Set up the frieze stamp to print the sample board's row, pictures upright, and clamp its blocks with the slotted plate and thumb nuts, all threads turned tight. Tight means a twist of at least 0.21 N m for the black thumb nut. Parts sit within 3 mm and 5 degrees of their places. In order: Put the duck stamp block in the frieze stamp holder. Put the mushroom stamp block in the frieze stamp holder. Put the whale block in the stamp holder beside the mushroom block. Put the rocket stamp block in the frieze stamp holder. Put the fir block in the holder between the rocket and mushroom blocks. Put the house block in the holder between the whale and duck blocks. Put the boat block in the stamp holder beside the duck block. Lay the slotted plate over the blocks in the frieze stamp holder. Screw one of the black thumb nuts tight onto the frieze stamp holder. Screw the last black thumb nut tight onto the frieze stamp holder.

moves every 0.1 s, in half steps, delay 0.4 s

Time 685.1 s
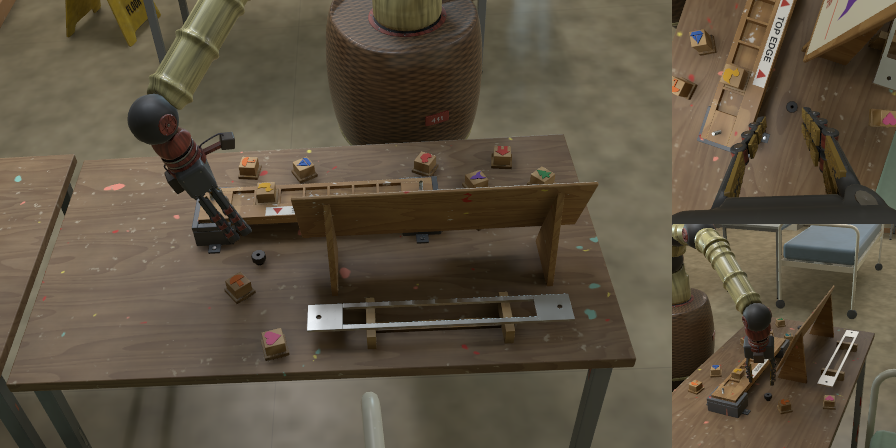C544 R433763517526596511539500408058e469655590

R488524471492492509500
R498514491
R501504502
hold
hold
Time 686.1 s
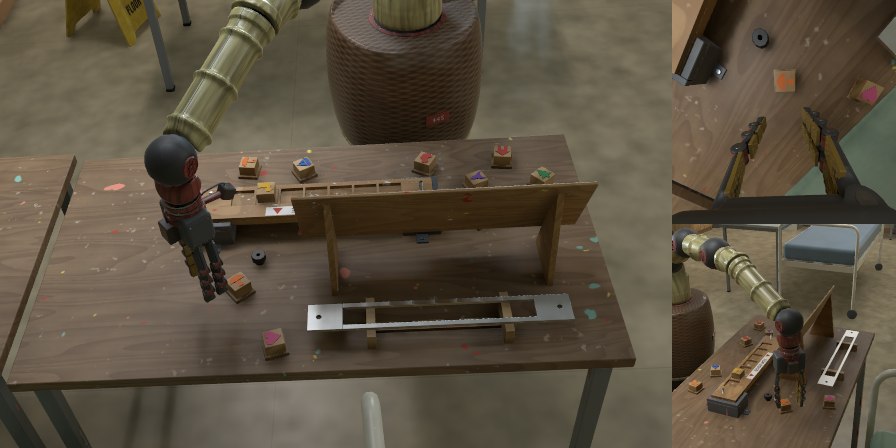C544 R423771491500600500562500422058e472671579

hold
hold
R502494506
hold
hold
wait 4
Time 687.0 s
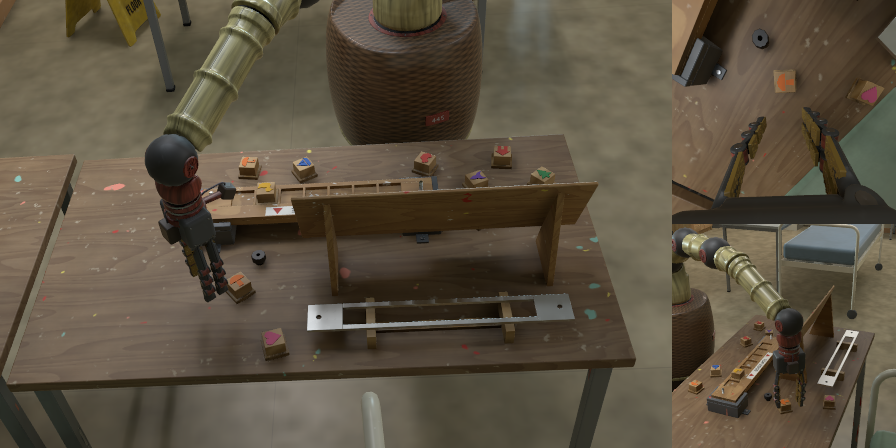C544 R423771491500600500562500422058e473670580

R517504514
R535512528
R551516538
R554518541
R543526534500502500500
R528534523500502500484
R515534511
R507526505
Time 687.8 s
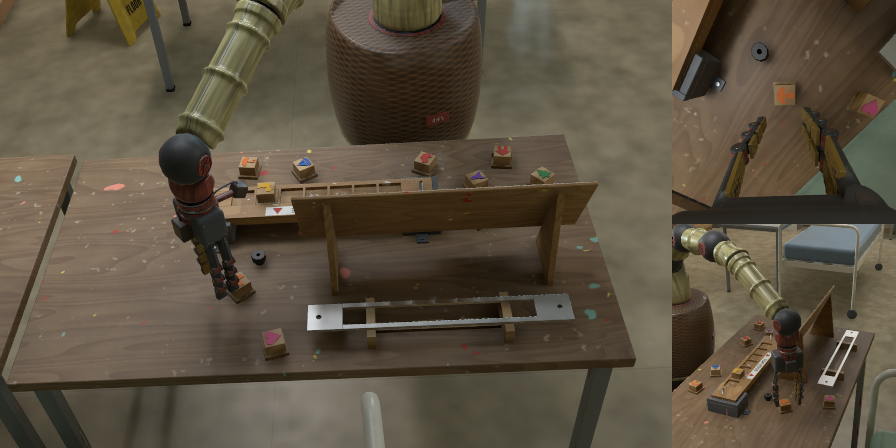C544 R429773495500600500562500422058e476664582

R503510503
R501500504
hold
R501494504500500500482
hold
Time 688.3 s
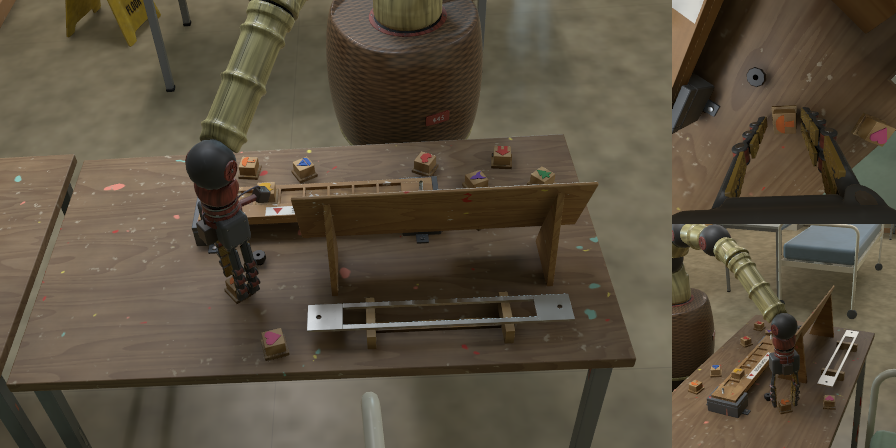C544 R435782500500600500561500421052e478662583

hold
hold
hold
hold
hold
